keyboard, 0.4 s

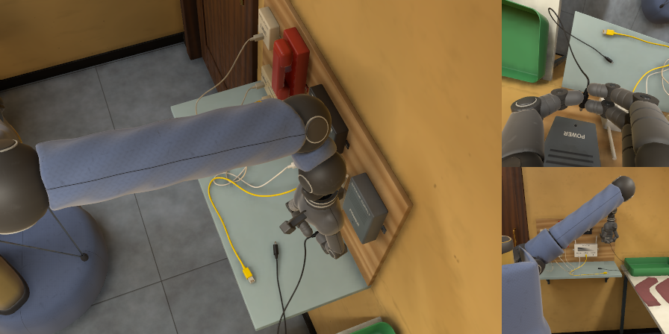R 134 1027 484, 7 100 5, -54 0 84, 3, tips 0 -15 159, 15 12 159, -15 10 160. Base. Camera 1238, 0 85 53, 100 0 0

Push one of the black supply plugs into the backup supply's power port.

> d16 f4 w8 x3
